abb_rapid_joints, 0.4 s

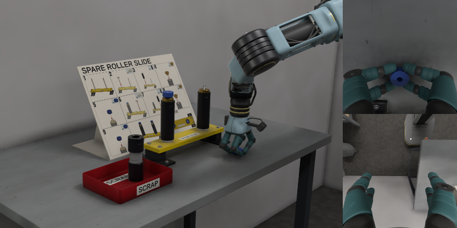R joints -7 120 16 125 -61 79 129, 367 -300 316, 0 0 -100, 0 100 0, 112, tips 19 -66 131, 19 66 131, -19 66 131, -19 -66 131. L joints 55 64 -93 112 -120 65 148, 363 262 -5, 0 0 -100, -4 100 0, 9, tips 19 12 110, 19 -13 110, -19 -13 110, -19 13 110. Torso joints 814. Base. Camera -435 1472 523, 64 -72 -27, -74 -67 2
T_ROB_R: MoveAbsJ [-7.3,119.9,16.4,125.4,-61.2,79.1,128.9], vmax, fine, tool0;
T_ROB_R: g_MoveTo 111.7;
T_ROB_R: Set_thumb [18.6,-65.8,131.2];
T_ROB_R: Set_index [18.6,65.7,131.2];
T_ROB_R: Set_middle [-18.6,65.7,131.2];
T_ROB_R: Set_ring [-18.6,-65.7,131.2];
T_ROB_L: MoveAbsJ [55.0,64.2,-93.4,112.4,-119.7,64.6,148.1], vmax, fine, tool0;
T_ROB_L: g_MoveTo 9.3;
T_ROB_L: Set_thumb [18.7,12.1,109.7];
T_ROB_L: Set_index [18.6,-13.4,109.5];
T_ROB_L: Set_middle [-18.6,-13.4,109.6];
T_ROB_L: Set_ring [-18.6,13.2,109.5];
Set_torso [814.1];
Set_base [0.0,0.0,0.0];

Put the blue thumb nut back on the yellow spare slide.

T_ROB_R: MoveAbsJ [-7.3,119.8,16.3,125.4,-61.2,79.1,128.9], vmax, fine, tool0;
T_ROB_L: MoveAbsJ [56.2,65.6,-92.6,114.6,-118.6,66.3,147.9], vmax, fine, tool0;
T_ROB_L: g_MoveTo 0.0;
T_ROB_L: Set_thumb [18.7,5.5,104.7];
T_ROB_L: Set_index [18.6,-4.3,102.7];
T_ROB_L: Set_middle [-18.6,-3.4,102.8];
T_ROB_L: Set_ring [-18.6,4.0,102.6];
Set_base [0.1,0.1,0.0];
